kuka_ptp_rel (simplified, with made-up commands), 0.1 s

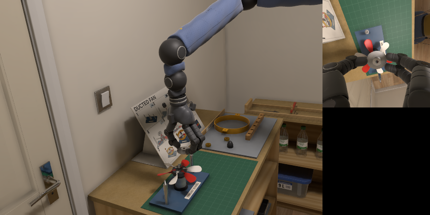R joints 91 28 -111 98 -70 1 2, 744 -103 159, -5 1 -100, -92 38 5, 43, tips 0 -33 159, 15 32 161, -15 33 160. Torso joints 929. Base. Camera 359 820 705, 42 -84 -35, -91 -41 -10

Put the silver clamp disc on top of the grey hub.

PTP_REL {A1 -0.43, A2 -1.96, A3 0.30, A4 -2.14, A5 -0.08, A6 0.39, A7 -0.04}
GRIP(27.8)
SET_torso({t1 -4.3})
